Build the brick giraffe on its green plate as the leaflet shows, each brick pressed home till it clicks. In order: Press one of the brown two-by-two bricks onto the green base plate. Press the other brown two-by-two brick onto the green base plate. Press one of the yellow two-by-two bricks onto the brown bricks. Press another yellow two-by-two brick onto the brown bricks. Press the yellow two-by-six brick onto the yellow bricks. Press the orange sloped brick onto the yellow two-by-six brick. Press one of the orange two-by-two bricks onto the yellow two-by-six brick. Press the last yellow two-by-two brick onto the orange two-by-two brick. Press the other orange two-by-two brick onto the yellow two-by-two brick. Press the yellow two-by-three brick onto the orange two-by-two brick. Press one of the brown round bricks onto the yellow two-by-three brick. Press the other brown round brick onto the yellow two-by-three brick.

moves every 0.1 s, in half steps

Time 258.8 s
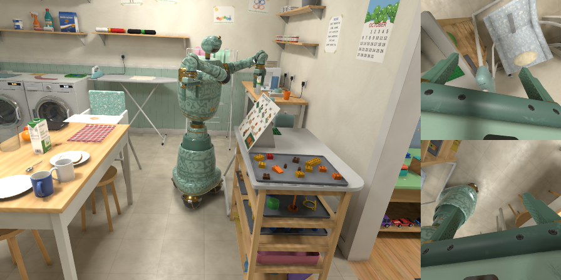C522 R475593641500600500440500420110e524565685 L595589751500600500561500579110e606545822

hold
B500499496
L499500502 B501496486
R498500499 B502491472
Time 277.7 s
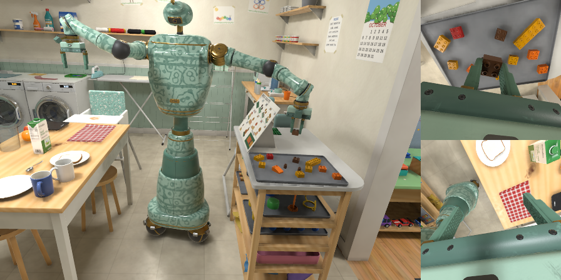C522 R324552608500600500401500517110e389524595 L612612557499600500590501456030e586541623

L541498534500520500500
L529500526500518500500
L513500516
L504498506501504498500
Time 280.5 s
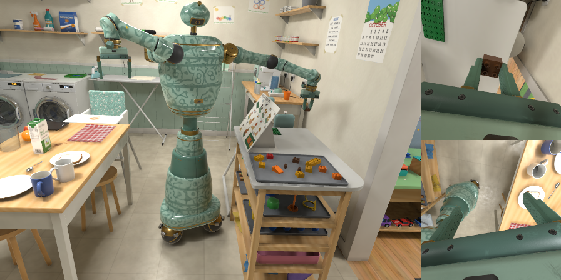C522 R397552548500600500409500459110e458525573 L667612674499600500600501502030e606540709

L465526497
L440544495
L424556493500500500500
L412564495
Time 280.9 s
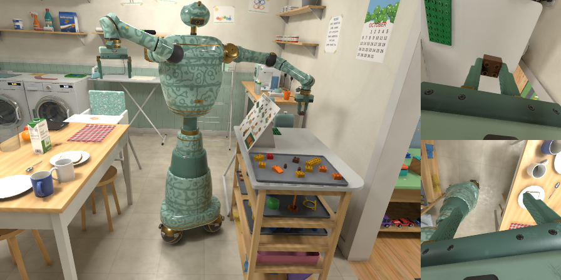C522 R397552548500600500409500459110e458525573 L656621673500600500600500502030e605536715

L408566495500502500500
L403566496
L403564496500502500500
L410560496
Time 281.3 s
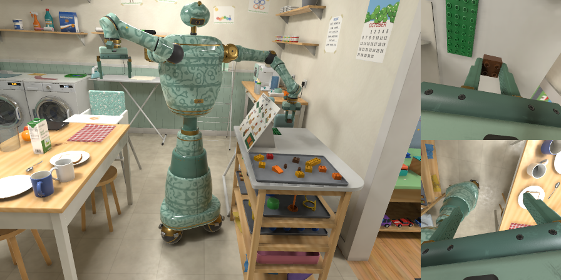C522 R397552548500600500409500459110e458525573 L636634672500600501600500501030e604533718

L420554498
L435546497
L449536498
L468526499
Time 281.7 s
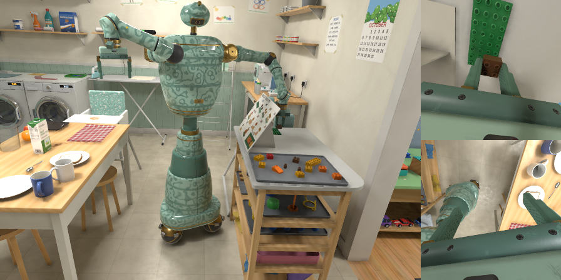C522 R397552548500600500409500459110e458525573 L622644672500600501600500501030e603536718

L483518500
L493508502
L497502501
hold
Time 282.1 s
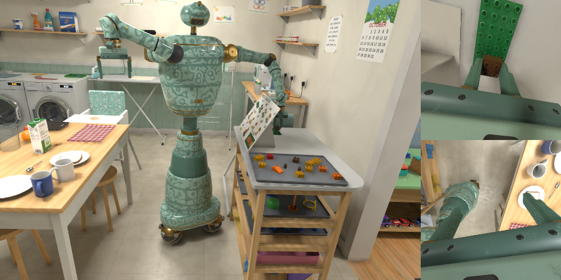C522 R397552548500600500409500459110e458525573 L619647672500600500600500501030e603538718

hold
L497504503
L494508504
L496514505
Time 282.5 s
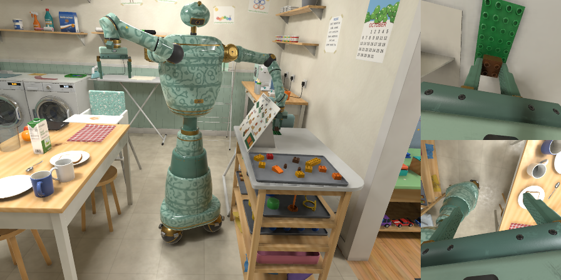C522 R397552548500600500409500459110e458525573 L619648672500600501600500501030e603538718

L499516502
L500514500
L500510500501498498500
L500510500
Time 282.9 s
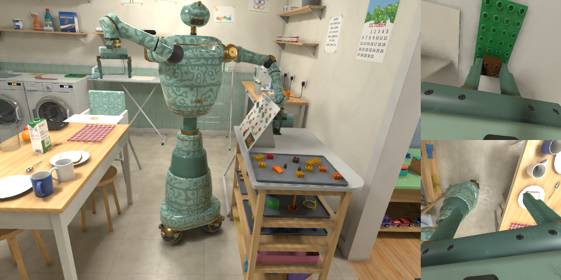C522 R397552548500600500409500459110e458525573 L619651672500600501600500502030e603541717

L500510500
L500512500
L500516500
L500518500
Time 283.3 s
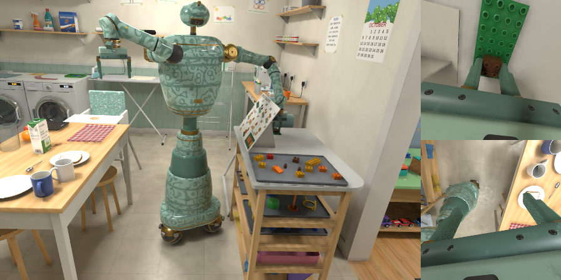C522 R397552548500600500409500459110e458525573 L619652672500600501600500502030e603542717

L500518500
L500510500
L499502502500500500500
hold
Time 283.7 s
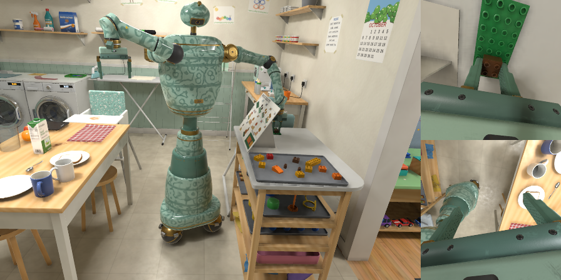C522 R397552548500600500409500459110e458525573 L619652672500600500600500502030e603541717

L500500500
hold
hold
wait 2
L499500502500500500528
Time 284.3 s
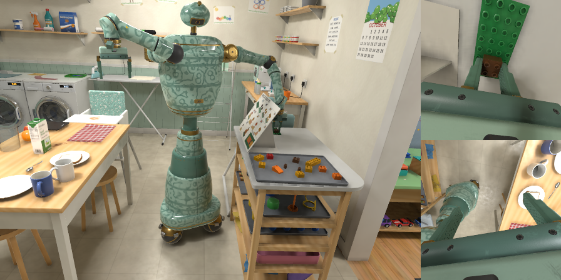C522 R397552548500600500409500459110e458525573 L619652672500600500600500501030e603541717

hold
hold
L500500500
L500488500
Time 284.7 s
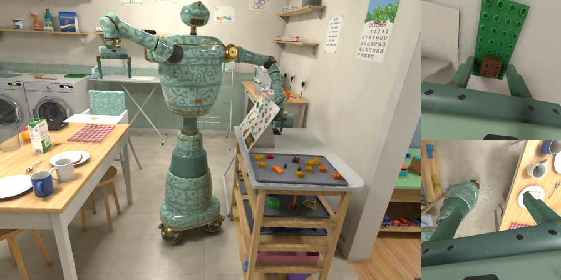C522 R397552548500600500409500459110e458525573 L619652672500600500600500501058e603541717

L500468500
L512452490500502500488
L535446475500506500500
L554456465500510500500
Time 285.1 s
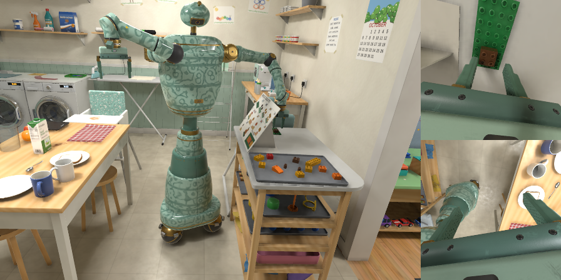C522 R397552548500600500409500459110e458525573 L621645671500600500600500500046e604537718

L561472463499512502500
L554484469499512502500
L543486478500512500500
L528488489500510500500
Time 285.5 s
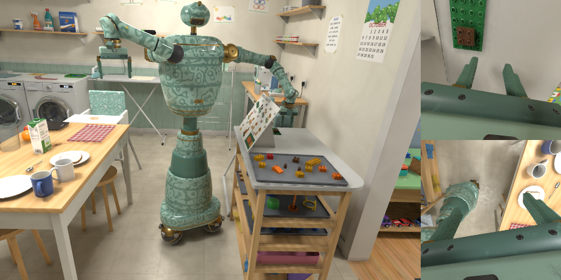C522 R397552548500600500409500459110e458525573 L633639663500600500600500491046e604541714

hold
L503498499
hold
hold
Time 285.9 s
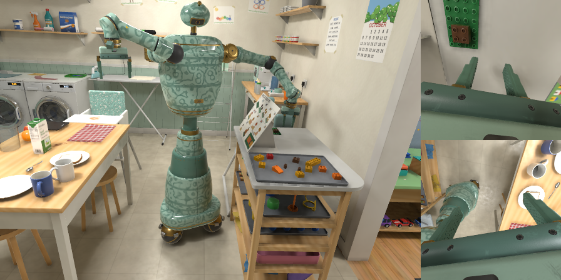C522 R397552548500600500409500459110e458525573 L635638663500600500599501489046e604542714

B501500499
B504499495
B508498489
B513497483
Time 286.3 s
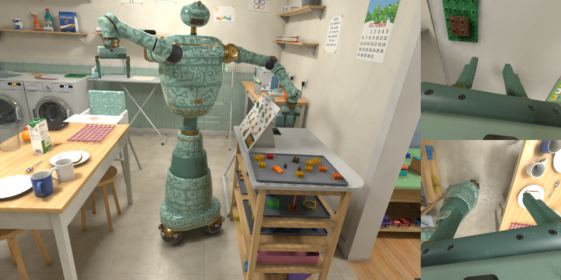C522 R395551548500600500408500460110e457525572 L635638659500600500599500487046e605542710

B518496477
B521495472
B524494467
B527494464
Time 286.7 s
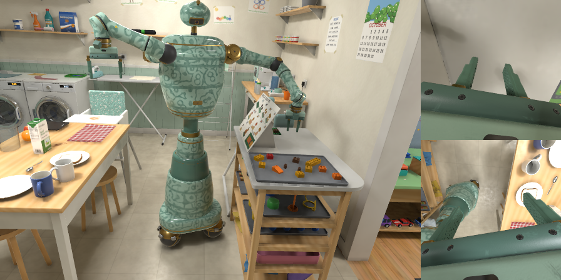C522 R386552545500600500405500469110e450525565 L635638634500600500598500478046e609542691

B529493461
B531493459
B532492459
B531492459
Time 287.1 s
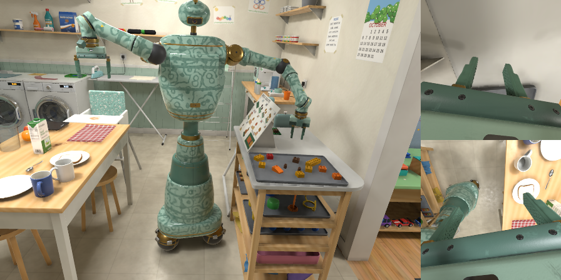C522 R374552543500600500402500480110e440525555 L631638602500600500594500467046e612542663

B529493460
B528493462
B526494465
B524495469
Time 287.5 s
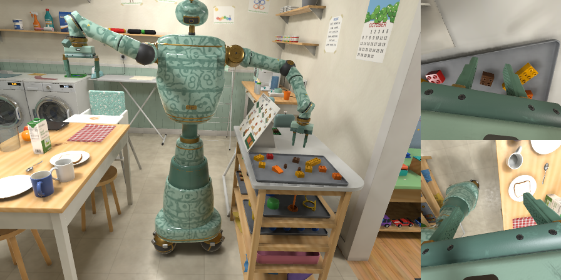C522 R362552543500600500400500491110e429524547 L624638574500600500590500457046e612542636

B520495474
B516496480
B511498485
B507499491
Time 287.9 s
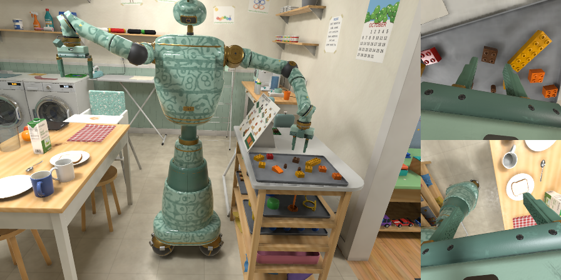C522 R356552543501600500400501496110e422524543 L620638560500600500588500452046e611542620

hold
hold
hold
hold
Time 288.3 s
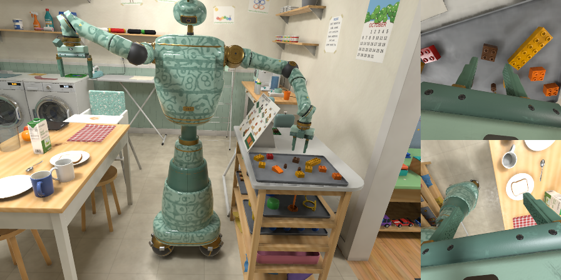C522 R356552543500600500400500496110e422525543 L620638559500600500588500452046e610542618

hold
L499518504
L495540507
L495554507
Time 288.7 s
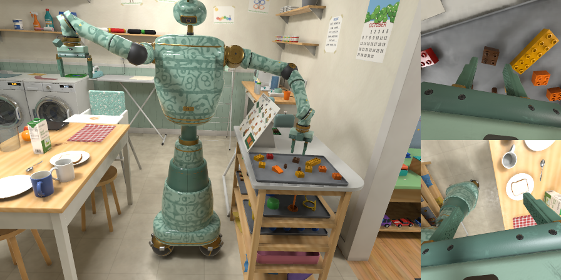C522 R356552543500600500400500496110e422525543 L619642560500600500588500452046e610544618

L498556506
L499546504
L499530502
L500514500
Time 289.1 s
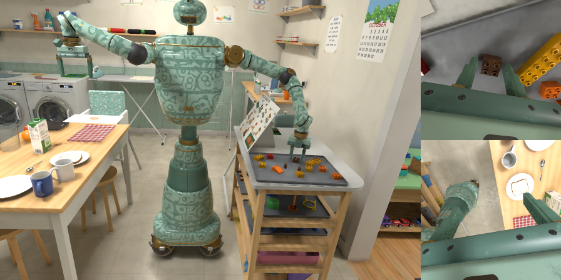C522 R356552543500600500400500496110e422525543 L619652560500600500588501452046e608551616

L499504502
hold
L500498500501500498460
L500498500500500500460
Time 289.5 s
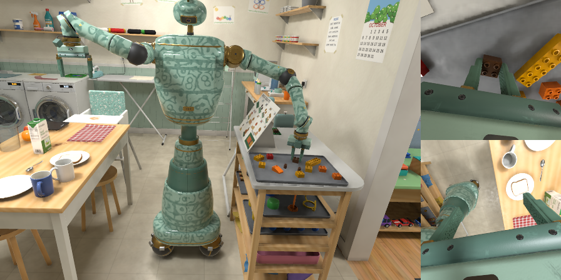C522 R356552543500600500400500496110e422525543 L619652560500600500588500452030e608551616

L500500500500500500469
hold
hold
hold
L500480500
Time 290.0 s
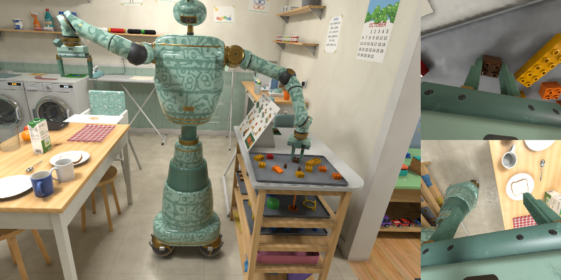C522 R356552543500600500400500496110e422525543 L619652560500600500588500452030e608551616

L500460504
L502448524
L503450548500502500500
L507460562500504500500
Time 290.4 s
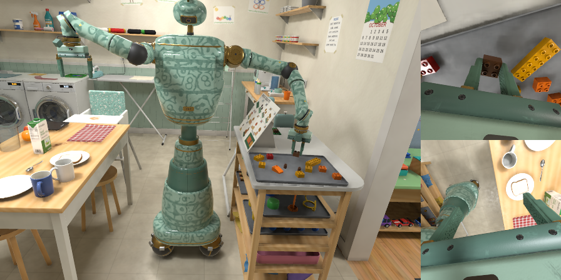C522 R356552543500600500400500496110e422525543 L619643565501600500588499452030e611541620

L507472562499504502500
L506480551499504502500
L506484536
L503490520
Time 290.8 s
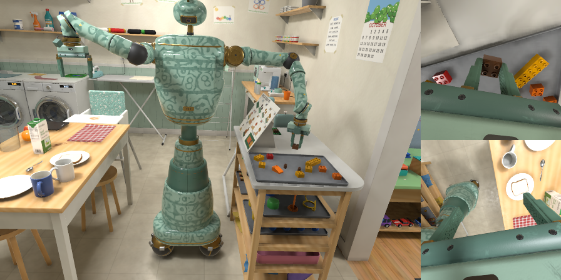C522 R356552543500600500400500496110e422525543 L621639575500600499586499450030e612530624

hold
hold
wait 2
L500500500
B500500507
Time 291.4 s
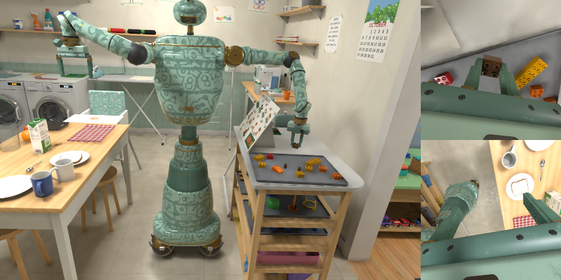C522 R356552543500600500400500496110e422525543 L621638577500600500586500450030e612529624

B499500519
B498499533
B498499545
B497499556
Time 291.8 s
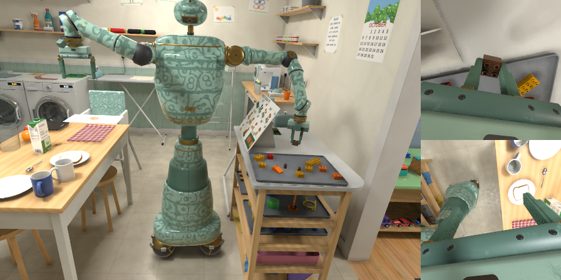C522 R364552534500600500401500488110e429524539 L625638590500600500590500457030e612529637

B496499566
B496499574
B496499578
B496498579
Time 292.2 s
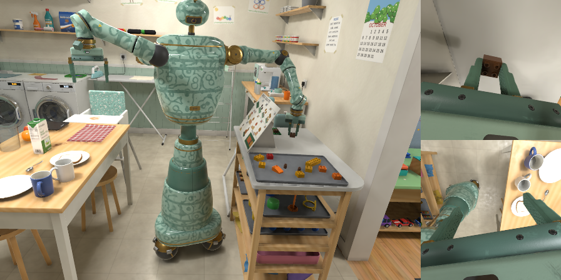C522 R382552517500600500404500471110e448525534 L629638619500600500596500474030e607529667

B496498578
B496499574
B497499568
B497499559
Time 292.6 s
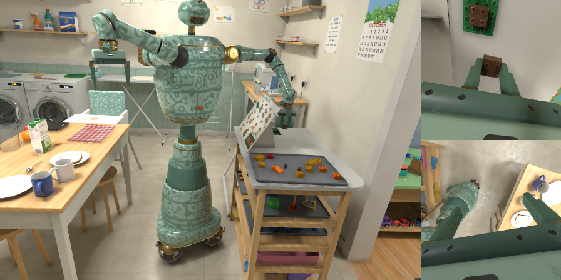C522 R411552501500600500414500448110e469525533 L627638659500600500600500498030e596529696

B497499548
B498500535
B499500522
hold
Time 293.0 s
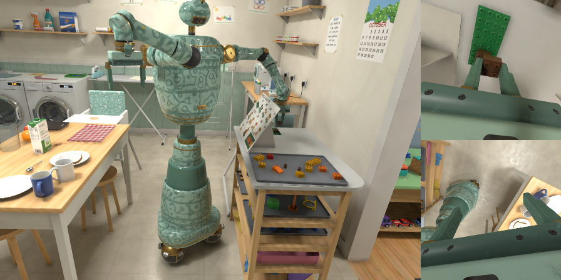C522 R425552496500600500420500440110e480525534 L623638676500600500600500508030e588529710

hold
hold
hold
hold
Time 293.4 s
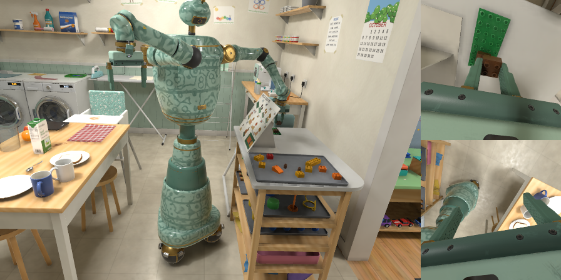C522 R426552495500600500421500439110e480525534 L623638677500600500600500509030e588529710

hold
hold
L495504513500502500500
L489510528500504500500
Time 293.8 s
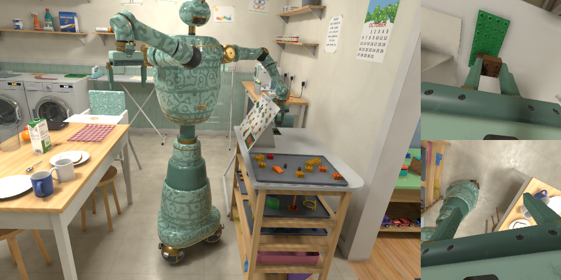C522 R426552495500600500421500439110e480525534 L622639678500600500600500508030e588529710

L486518542500504500500
L484524548500504500500
L486526542499506502500
L489526530501510503500
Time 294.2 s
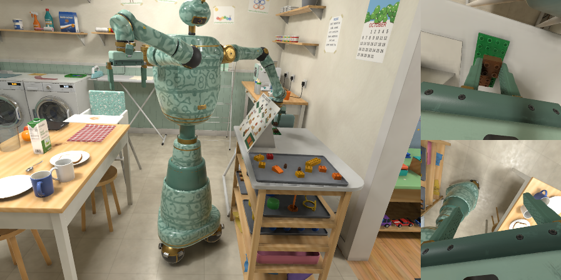C522 R426552496500600500421500439110e480525534 L620644687500600500600500504030e587528711

L494520517
L497514507
L499508502
hold
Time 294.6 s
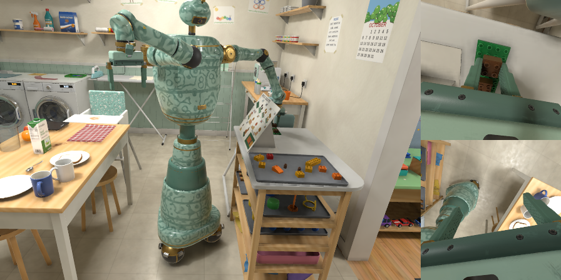C522 R426552496500600500421500439110e480525534 L619647688499600500600501502030e587531711

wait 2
L500502500
L499508502
L499512502
L500514500
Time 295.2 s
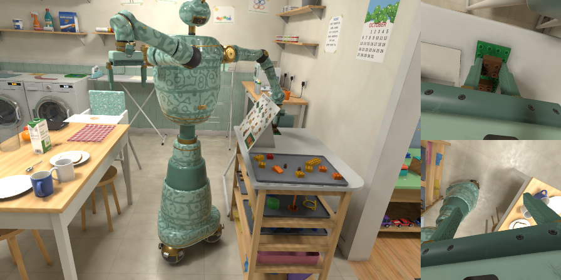C522 R426552496500600500421500439110e480525534 L619648688499600500600501502030e588532710

L500514500
L500512500
L499510502
L500510500
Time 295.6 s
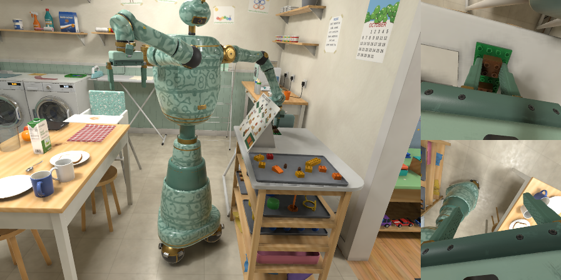C522 R426552496500600500421500439110e480525534 L619651688499600500600501502030e588534710

L500512500
L500516500498502499500
L500520500
L499516502500500500500
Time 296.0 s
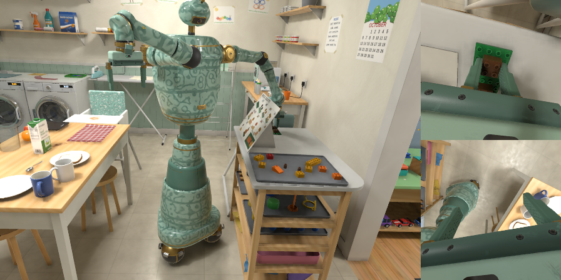C522 R426552495500600500421501439110e480525534 L619652688500600500600500501030e588535710

L499510502
L500502500
L498500499
hold
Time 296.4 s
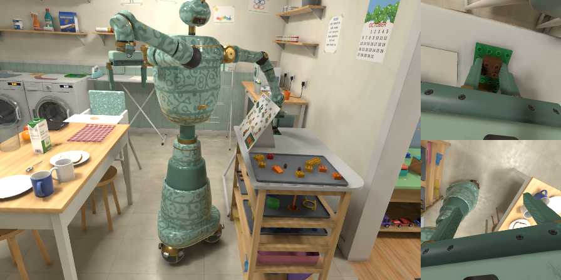C522 R426552496500600500421500439110e480525534 L619652688500600500600500501030e588535710

hold
hold
hold
hold
L499500502500500500528
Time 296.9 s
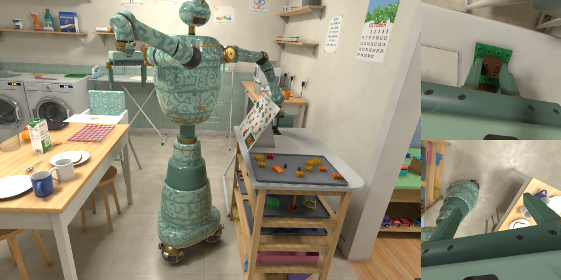C522 R426552496500600500421500439110e480525534 L619652688500600500600500501030e588535710

hold
hold
hold
L501488498
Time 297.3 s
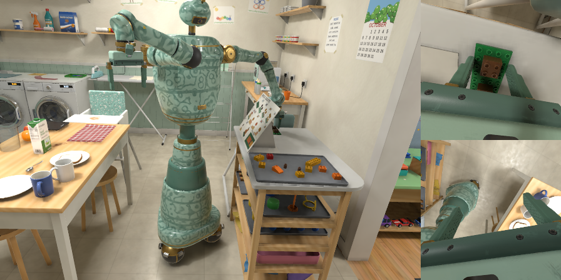C522 R426552496500600500421500439110e480525534 L619652688500600500600500501058e588535710

L501470498
L509456486500498500488
L525452462500494500500
L542460439500492500500
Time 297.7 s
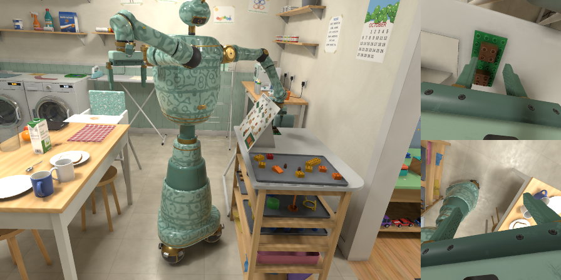C522 R426552496500600500421500439110e480525534 L622643683500600500600500504046e588530710

L554472424500488500500
L559482417500486500500
L559488417500486500500
L554490424500488500500
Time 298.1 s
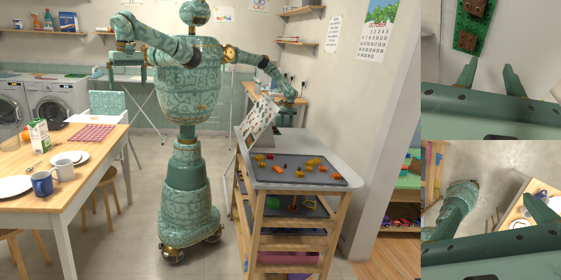C522 R426552496500600500421500439110e480525534 L634639666499600500599501513046e590540706

L547492437501488498500
L537492452501486498500
L529494464501486498500
L517496478500490500500
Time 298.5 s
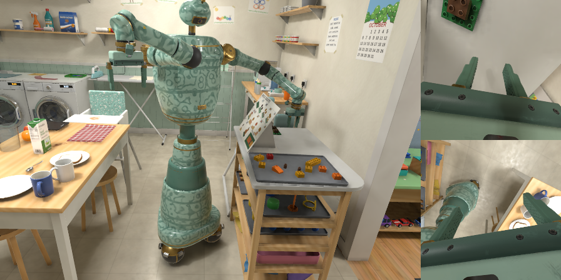C522 R426552496500600500421500439110e480525534 L642638656500600500598500522046e592549698

L506498489
hold
hold
L499500502
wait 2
L499500502
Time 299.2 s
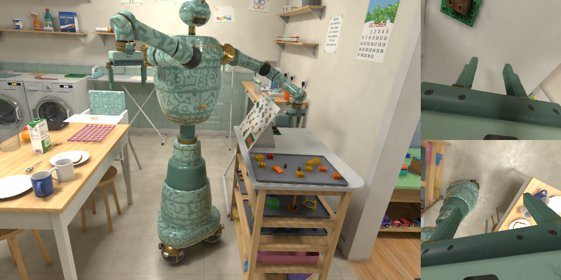C522 R426552496500600500421500439110e480525534 L642638656499600500597501523046e592550697

L499500504
hold
L500500500
hold
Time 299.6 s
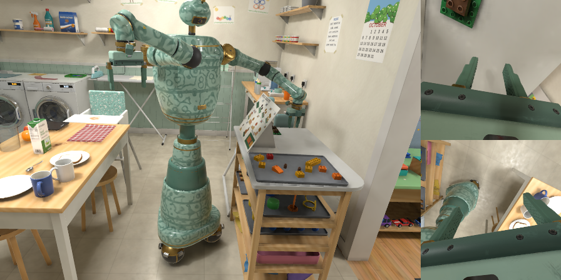C522 R426552496500600500421500439110e480525534 L642638656499600500597501523046e592550697

hold
B502499493
B506498480
B511496465
